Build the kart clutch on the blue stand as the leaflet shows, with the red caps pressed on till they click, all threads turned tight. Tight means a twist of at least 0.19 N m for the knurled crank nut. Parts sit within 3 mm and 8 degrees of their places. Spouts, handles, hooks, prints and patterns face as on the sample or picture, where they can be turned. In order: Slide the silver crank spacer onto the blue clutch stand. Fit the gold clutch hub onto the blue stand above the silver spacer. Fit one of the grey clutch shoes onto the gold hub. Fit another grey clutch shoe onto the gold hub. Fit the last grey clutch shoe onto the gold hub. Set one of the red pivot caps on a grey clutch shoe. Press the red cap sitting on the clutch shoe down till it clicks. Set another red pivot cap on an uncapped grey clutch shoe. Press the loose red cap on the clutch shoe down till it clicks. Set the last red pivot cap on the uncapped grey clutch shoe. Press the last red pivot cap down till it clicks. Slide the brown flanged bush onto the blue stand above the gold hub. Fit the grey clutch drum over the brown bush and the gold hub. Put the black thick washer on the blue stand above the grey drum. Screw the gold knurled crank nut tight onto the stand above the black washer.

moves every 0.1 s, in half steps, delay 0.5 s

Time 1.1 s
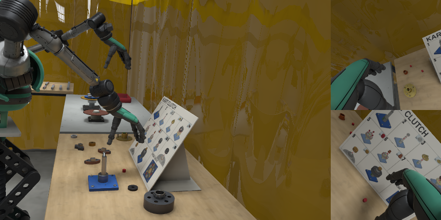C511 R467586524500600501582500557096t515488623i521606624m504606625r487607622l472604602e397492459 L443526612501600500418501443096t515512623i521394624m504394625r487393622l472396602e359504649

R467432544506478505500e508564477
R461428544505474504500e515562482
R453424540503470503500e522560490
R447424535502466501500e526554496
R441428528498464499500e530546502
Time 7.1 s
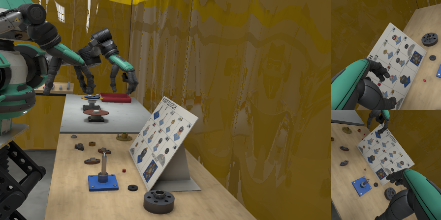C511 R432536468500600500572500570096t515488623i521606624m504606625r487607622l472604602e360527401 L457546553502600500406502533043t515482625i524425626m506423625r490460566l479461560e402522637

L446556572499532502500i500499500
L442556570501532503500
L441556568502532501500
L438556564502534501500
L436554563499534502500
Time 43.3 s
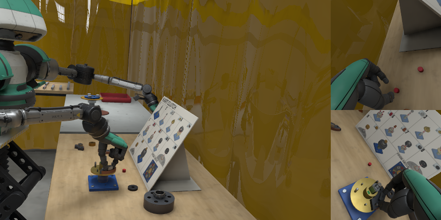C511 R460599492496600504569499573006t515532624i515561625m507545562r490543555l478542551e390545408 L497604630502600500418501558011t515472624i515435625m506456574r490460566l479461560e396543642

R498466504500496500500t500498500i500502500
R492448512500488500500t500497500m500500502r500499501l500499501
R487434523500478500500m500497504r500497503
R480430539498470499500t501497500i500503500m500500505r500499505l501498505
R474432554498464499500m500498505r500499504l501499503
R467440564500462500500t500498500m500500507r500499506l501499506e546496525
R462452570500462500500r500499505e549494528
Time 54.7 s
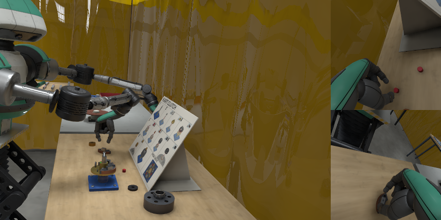C511 R439603569500600499405500532015t515526625i515568626m507543574r490540566l478539560e430550491 L497605630502600500418501558011t515472624i515435625m506456574r490460566l479461560e396543642

hold
R498510499
R500520500
R500528500
R500528500
R500524500
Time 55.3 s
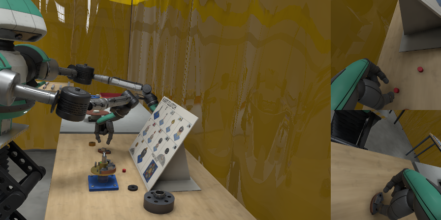C511 R438605572500600500405500532015t515526625i515568626m507543574r490540566l478539560e429551494 L497604630502600500418501558011t515472624i515435625m506456574r490460566l479461560e396543642

R500516500t500504500i500496500
R498508499t500506500i500494500
R498504499t500506500i500494500
Rt500506500i500493500
Rt500500499i501493500
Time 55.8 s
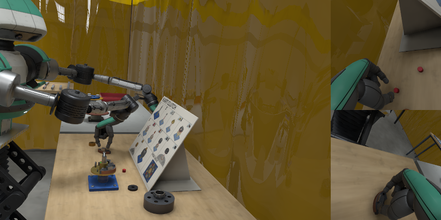C511 R438611573500600500405500532015t515526625i515568626m507543574r490540566l478539560e428554495 L497604630502600500418501558011t515472624i515435625m506456574r490460566l479461560e396543642

Ri501492499
Rt501508498i501493498
Rt502516496i502489496m500500498r500500498l501501498
Rt503523494i503485494m500500497r500500497
Rt502522493i503483493m500500497l501501497
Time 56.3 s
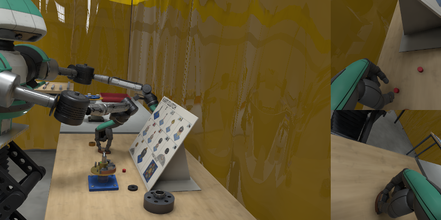C511 R438613573500600500405500532007t515530625i515562626m507544574r490540566l478539560e427554495 L497604630502600500418501558011t515472624i515435625m506456574r490460566l479461560e396543642

R500500500m500500497r500500497
R500496500t503520494m500500497r500500497l501500498
R500484496m500500497l500500498
R500470489502504501500t503519494m500500497r500500497l500500498
R502454472502512501500e517482448
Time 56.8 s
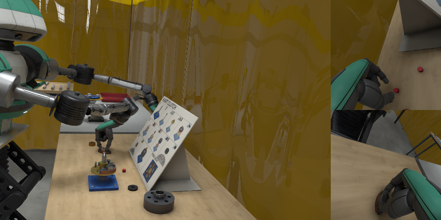C511 R438613573500600500405500532005t515531625i516560626m507544572r490540564l479540558e427554495 L497604630502600500418501558011t515472624i515435625m506456574r490460566l479461560e396543642

R503444455500520500500m500500497r500501497l500501498e520478426
R505442434500526500500e518480403
R508444420500530500500m500500497r500501498l500501498e508484390
R508448409500532500500e498484383
R507452407500532500500e488484385
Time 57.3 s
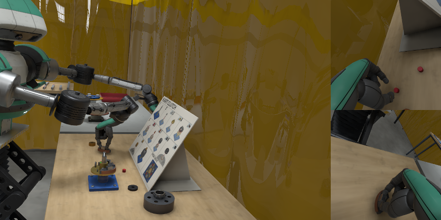C511 R439609571500600500406500534005t515532625i515560626m507544567r490540560l479540555e429552489 L497605630502600500418501558011t515472624i515435625m506456574r490460566l479461560e396543642

R507458407499532502500m500501499r500501499l500501499e479486390
R509460407499532502500e471484395
R510464406499532502500e462484399
R509466403499532502500e454484402
R507468402499532502500e447484408
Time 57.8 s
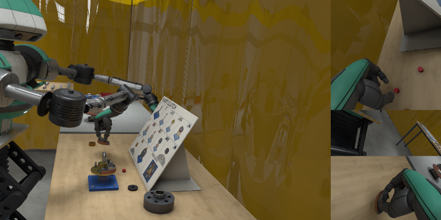C511 R441594551501600501418500558005t515532625i515560626m507544564r490541557l478541552e431548460 L497604630502600500418501558011t515472624i515435625m506456574r490460566l479461560e396543642

R507470402500532500500e440484414
R509476401500532500500e435482420
R509486401497532501500
R508504409497532501500
R507524422499528502500
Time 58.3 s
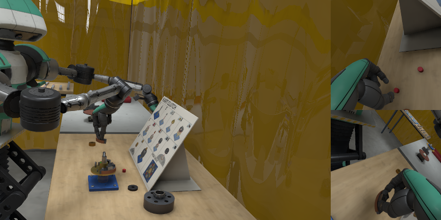C511 R443584525500600500440500580006t515532625i515560626m507545563r490542556l478542551e420543432 L497605630502600500418501558011t515472624i515435625m506456574r490460566l479461560e396543642

R504542451500518500500
R502552481500508500500
R499546497
R500532500
R500516500
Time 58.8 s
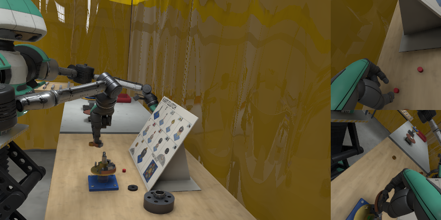C511 R446582499500600500466500594006t515532625i515560626m507545563r490542556l478542551e402541414 L497604630502600500418501558011t515472624i515435625m506456574r490460566l479461560e396543642

hold
hold
hold
hold
R499500502500500496500
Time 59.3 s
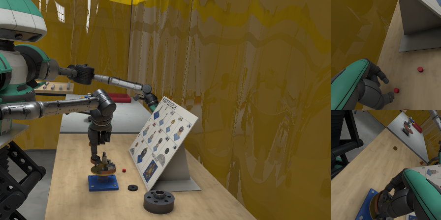C511 R446593495500600500472500596006t515532625i515560626m507545563r490542556l478542551e399543412 L497605630502600500418501558011t515472624i515435625m506456574r490460566l479461560e396543642

R497500501501502492500
R498504499
R499508497502500496500
R500510500
R500510500
R500510500
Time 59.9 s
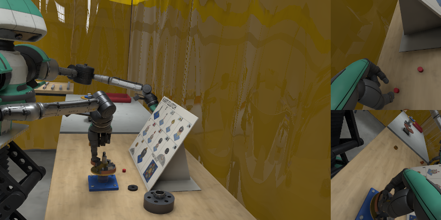C511 R446593495502600500472500596006t515532625i515560626m507545563r490542556l478542551e398543412 L497604630502600500418501558011t515472624i515435625m506456574r490460566l479461560e396543642

R500508500
R500508500
R498510499
R498510499
R500508500
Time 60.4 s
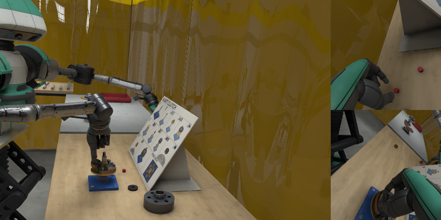C511 R446596495504600501472500596006t515532625i515560626m507545563r490542556l478542551e397544411 L497604630502600500418501558011t515472624i515435625m506456574r490460566l479461560e396543642

R500504500
hold
hold
hold
hold
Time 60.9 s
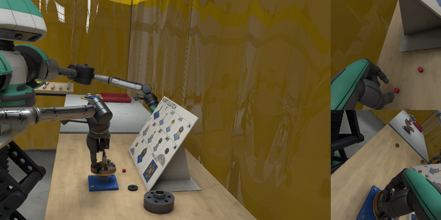C511 R446599495504600501472500596006t515532625i515560626m507545563r490542556l478542551e397545412 L497604630502600500418501558011t515472624i515435625m506456574r490460566l479461560e396543642

R500500500
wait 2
Rt501510497i502491497 L500512500
Rt500501500i500500501 L500526500
R500498500t500499500i500501500 L500536500
Rt500498500i499501500 L499536502
R500498500t500498500i499502499 L500530500
Rt500498499i499502499 L500518500t500497500i500501500
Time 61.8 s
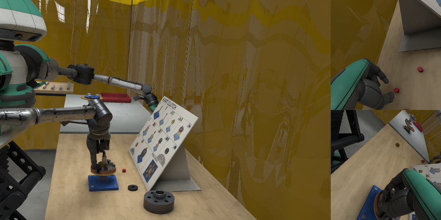C511 R446599495505600501472500596006t515532625i515560626m507545563r490542556l478542551e397545412 L497605630502600500418501558011t515472624i515435625m506456574r490460566l479461560e396543642

Rt501497499i500505499m500499504r500498502l501498502 L500510500t500495500i500504500
Rt501498500r500498506l500499503 Lt500495500
Rt500499500i500505500m499499508r500499506l501498505 Lt500495500i500504500
Rm499500505r500500504l500499504 L500500500t499496500i500504500
Rt500501500i500501500m500501504r500500502 Lt500496500i501504500
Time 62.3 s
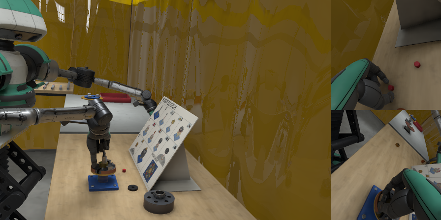C511 R446599495504600501472500596010t515529625i515563626m507545563r490542556l478542551e397545412 L497613630501600500418501558011t515472624i515435625m506456574r490460566l479461560e397547640

Ri500498500m500500502r500500503l500500502 Lt500498499i500501499
Ri500497500m500500502r500500503 Lt501494498i501505498m500500498r500500498l500500498
Rm500500502r500500504l501500502 Lt501490497i501509497m500500497r500500497
R500498500m500500502r499500504 L498498499t501491497m500500497l501500497
R501488498m500500502 L494486495t501491497m500500497r500500497e493484510
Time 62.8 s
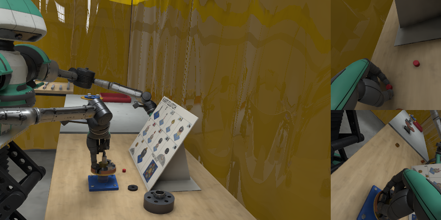C511 R446599495505600501472500596014t515527624i515569625m506544570r490540562l478540556e397545412 L497614630502600500418501558002t515466625i515440626m506457574r490460566l479461560e398547640

R502476496e501486498 L485474489m500500497r500500497l501499498
R503460484499500502500r500501500 L466466474m500500497r500500497l500500498
R507450466r501500499 L444464459i502509497m500500497r500500497l500500498
R512456440499502502500 L427466447
R516466420r500500499 L420470440499502502500m500500497r500499497l500499498
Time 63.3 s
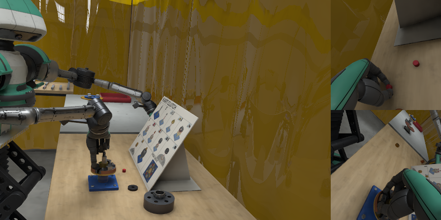C511 R446598495505600501472500596012t515528624i515566625m506544573r490540567l479540559e397544411 L497614630502600500418501558001t515464624i516441625m507456571r490460564l479460557e397546641

R521480409498500504500 L418476434
R523492405498500504500 L421478432m500500497r500499498l500499498
R523498405 L425478427
R521500404499502502500 L433478419500502500500m500499498r500499498l500499498
R520502408498502504500 L443478413
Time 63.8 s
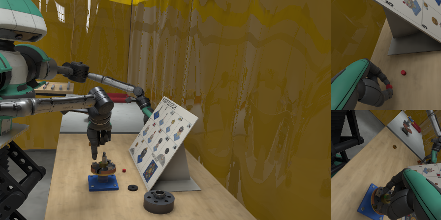C511 R448588485504600501473500596012t515528624i515566625m506544574r490540567l479540559e392540408 L484605620502600500418501558001t516464624i516441625m507456567r490460560l479460554e382539651

R521502415 L452476406499502502500
R519502429 L463476402r499499500e523492493
R515502443497500501500 L473476400e538490489
R510502458 L480476399e553492480
R506502472 L482478398499502502500
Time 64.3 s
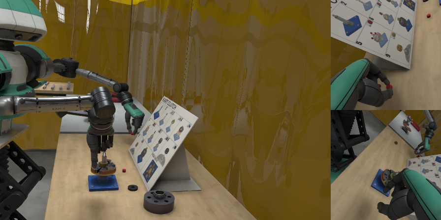C511 R454586460502600501474500597012t515528624i515566625m506544574r490540567l479540559e387538406 L464599600502600501419501559001t515464624i516441625m507455563r490458556l478458551e372537655

R502500486 L490476397
L494478396
R500500500 L499476396498502499500e578492449
L501476395
L503476396
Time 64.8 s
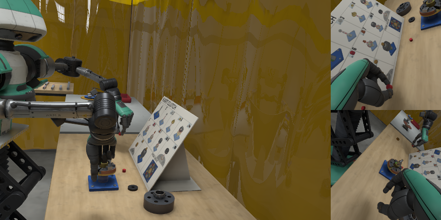C511 R459587444500600500474500597012t515528624i515566625m506544574r490540567l479540559e387538406 L456593573501600500420501559001t515464624i516441625m507455563r490457556l478458551e383535651

L503476396
L501476395e567486420
Re498492499 L501478395500502500500
L501480395
L501482395
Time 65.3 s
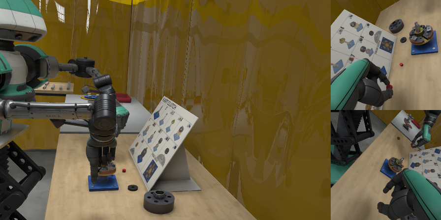C511 R459587442500600499474501597012t515528624i515566625m506544574r490540567l479540559e387539406 L455587544501600500421501561001t515464624i516441625m507455563r490457556l478458551e404534636

L501490395
L501496395t502491497
L501512400499502497500e521502409
L502530413
L501548445
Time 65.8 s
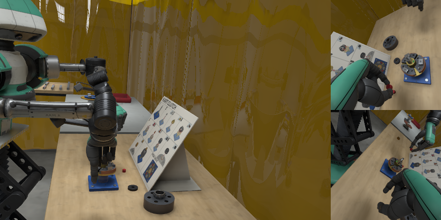C511 R459587442500600499474501597012t515528624i515566625m506544574r490540567l479540559e387538406 L455581516500600500421500562001t515464624i516441625m507455563r490457556l478458551e420531613

L499558478
L502552496
L501538503
L501518503
L499506502
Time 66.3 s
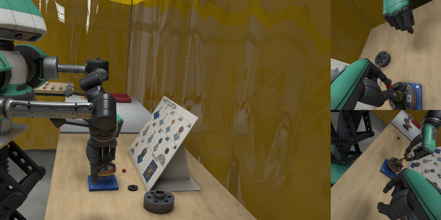C511 R459587442500600500474501597012t515528624i515566625m506544574r490540567l479540559e387538406 L456585490501600500422500562001t516464624i516441625m507455563r490457556l478458551e425534590

hold
hold
hold
L499500502
L499502502499500497500
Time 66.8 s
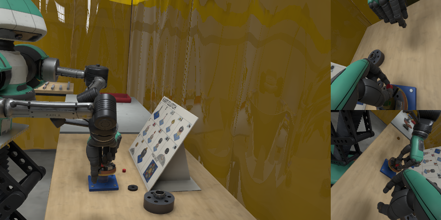C511 R459587442500600500474501597012t515528624i515566625m506544574r490540567l479540559e387538406 L456595489501600500422501562001t516464624i516441625m507455563r490457556l478458551e425538589

L499504502
L497506501
L500506500
L500508500
L500508500
L499506502
L499504502
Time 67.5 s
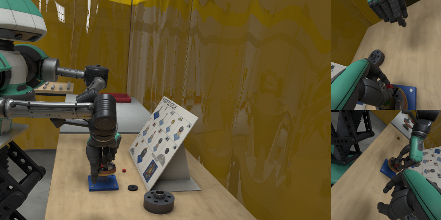C511 R459587442500600500474501597012t515528624i515566625m506544574r490540567l479540559e387538406 L456596489502600499422502562001t516464624i516441625m507455563r490457556l478458551e425539589

Le501494498
hold
hold
Lt501494499i501507498
L498498499t500498499i500502499
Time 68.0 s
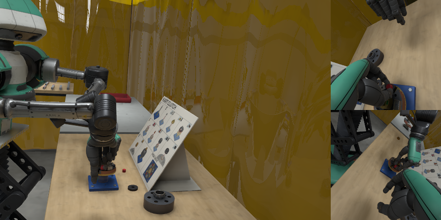C511 R459587442500600500474501597012t515528624i515566625m506544574r490540567l479540559e387538406 L456598489502600499422502562001t516464624i516441625m507455563r490457556l478458551e425540589

L498496499t500501500i500499500
L500496500i500499500
L500496500t500502500i500498500
L500494500t500502500i500498500
L500490500t498498500i499502500m499501511r500502510l501503509
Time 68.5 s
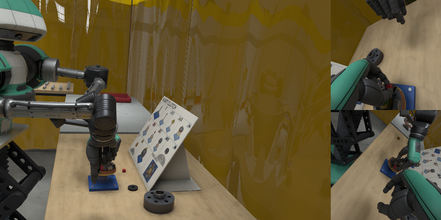C511 R459587442500600500474501597012t515528624i515566625m506544574r490540567l479540559e387538406 L456598489502600499422502562001t517464624i517440625m507455563r490457556l478458551e425539589

L500488500t498496500i499504500
L503488499501500503500t499496500
L503490497t500496500i500505500m500500503
L501492498501500503500t500497500i500504500
L500496500t500497500i500505500
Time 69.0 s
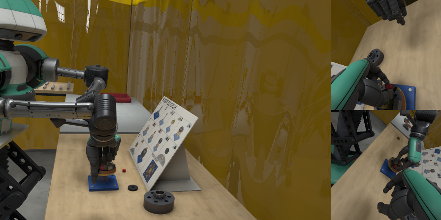C511 R459587442500600500474501597012t515528624i515566625m506544574r490540567l479540559e387538406 L456597489502600499422502562005t516467624i516437625m507455563r490458556l478458551e425538589

L500500500t500497500i501505500
L500502500t500497500i501505500
L500504500
L500508500t501492498i502509497m500500498r500500498l500500498
L499510502t501486495i502514494m500500497r500500497l501500497
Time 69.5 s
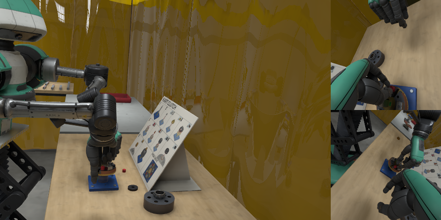C511 R459587442500600500474501597012t515528624i515566625m506544574r490540567l479540559e387538406 L456594488500600500422500562000t515461624i516444626m506457574r490459566l479461560e425537589

L499510502t500495498i500505498m500500497
L499512502t501493498i501507498m500500497r500500497l501500497
L499516502t501488496i502512496m500500497r500500497
L498520504t502486495i503514494m500500497l500500498
L498524504m500500497r500500497l500499498
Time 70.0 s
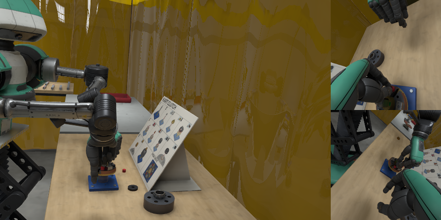C511 R459587442500600500474501597012t515528624i515566625m506544574r490540567l479540559e387538406 L457596488500600500422500562000t515459624i517448626m506456573r490459565l479461559e425538588

L500528504m500500497l500499498
L498530504m500500497r500499497l500499498
L497536503m500500497l500499498
L503502499500500500500r500499498
L503500499502500501500m500499498r500499498l500499499
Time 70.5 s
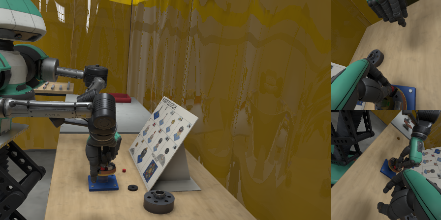C511 R458587443501600499474501597012t515528624i515566625m506544574r490540567l479540559e387538406 L456596488501600499422501562000t515458624i518449626m506456568r490460561l479461555e425539589

Ll500499499
Lt501492498i498509497r500499499
L498504499t501493498i498508497m500500502r500500501l501500501
Lr500500502l501501502
L499504502502500501500t502492497i501509497m500500503
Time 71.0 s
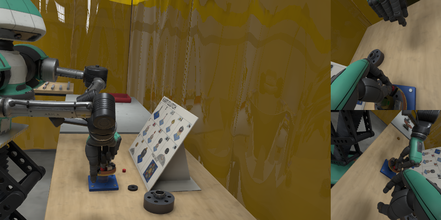C511 R459587443500600499474501597012t515528624i515566625m506544574r490540567l479540559e387538406 L457596489501600499422502562000t515457624i520448626m506456564r490459557l478459552e425539589

L501500503t502495498i501506498m500501503r500500502
L501492503t502500499i500501499m500500506r500500504l500500503
L501478503t501503500i499497500m500500506r500501504l500501503
L499462502t501503500m500500506l501502504
L497442507i500498500r500500502l501502503
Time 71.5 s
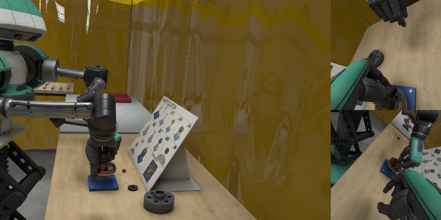C511 R459587442500600500474501597012t515528624i515566625m506544574r490540567l479540559e387538406 L456596488501600499422501562000t513458624i517448626m506456565r490458558l479459552e425539589

L494428519i500499500r500500502e499462522
L489428550r500500502l500500502e494460552
L483440578t500503500i499497500r500500502e487470578
L479454596t500508500i499491500r500500502e479478591
L478466602501498503500t500510500i499490500r500501501e471486594
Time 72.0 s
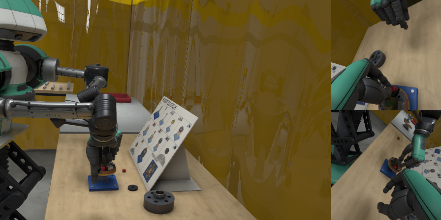C511 R459587442500600500474501597012t515528624i515566625m506544574r490540567l479540559e387538406 L456590489501600500422501562000t515461624i516446626m506456573r490459562l479461557e425536590

L477476604t500507500e462494599
L476482606e452498601
L478486606e443498597
L482486608502498501500
L490488610
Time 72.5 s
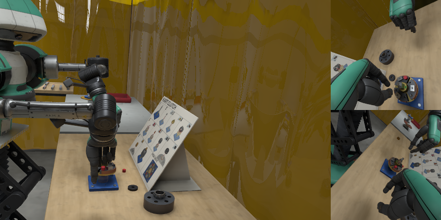C511 R459587442500600500474500597012t515528624i515566625m506544574r490540567l479540559e387538406 L452574507501600500422501562003t515467624i516440625m506456574r490459566l479461559e421528610

L499488609
R500500500 L511486608
L520486606501498503500
L528486603
L538486601e441500535
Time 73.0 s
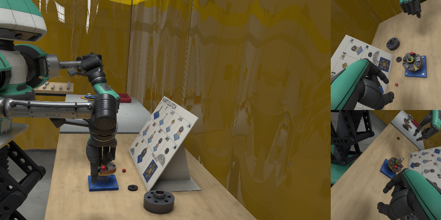C511 R459587442500600500474500597012t515528624i515566625m506544574r490540567l479540559e387537406 L447569535501600500421501561011t515472624i515435626m506456574r490460566l479461559e404528636

L549486597e457498522
L557486592e475500513
L564488586500498500500e486500507
L568490583
L570490582503498499500
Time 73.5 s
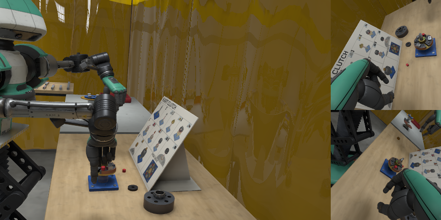C511 R459587442500600500474500597012t515528624i515566625m506544574r490540567l479540559e387537406 L451565564501600500420500560011t515472624i515435626m506456574r490460566l479461559e385530650

L571496580
L572504579
L569516575500498500500
L558540566
L545566551
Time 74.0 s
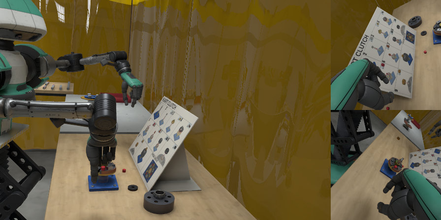C511 R459587442500600500474501597012t515528624i515566625m506544574r490540567l479540559e387537406 L468562588500600500419500559011t515472624i515435626m506456574r490460566l479461559e382530651

L524590529
L507602510e495526502
L497606501e495524502
L498602499e498526499
L498590499
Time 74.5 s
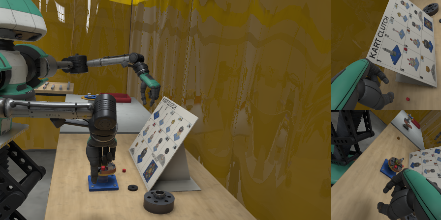C511 R459587442500600499474501597012t515528624i515566625m506544574r490540567l479540559e387537406 L485568608500600500419500558011t515472624i515435626m506456574r490460566l479461559e389533648

L498574499
L500554500
L500538500
L498518499
hold
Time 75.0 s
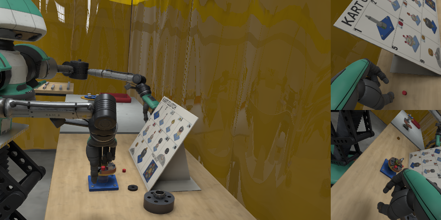C511 R459587442500600500474501597012t515528624i515566625m506544574r490540567l479540559e387538406 L487595610500600501419500558011t515472624i515435626m506456574r490460566l479461559e389541647

hold
hold
L499510502
L499522502499498497500
L498530499
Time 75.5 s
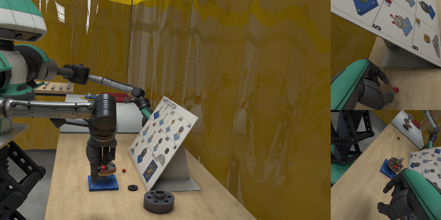C511 R459587442500600500474501597012t515528624i515566625m506544574r490540567l479540559e387538406 L488606610500600501419500558011t515472624i515435626m506456574r490460566l479461559e389544647

L498530499
L500524500
L500518500t500498500i500503500
L501510498t500495500i500505500
Li500506500
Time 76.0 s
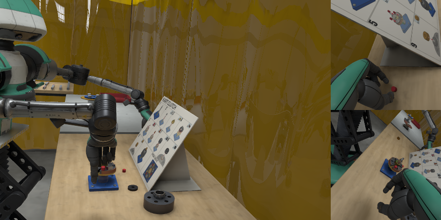C511 R459587442500600500474501597012t515528624i515566625m506544574r490540567l479540559e387538406 L487610610501600500418501557011t515472624i515435626m506456574r490460566l479461559e389545647

Lt500496500i501506500
Lt500496500i501506500
Lt500501500i500502499
Lt501496499i501506498m500500499l500499500
Lt501491497i501509496m500500497r500500497l500499498
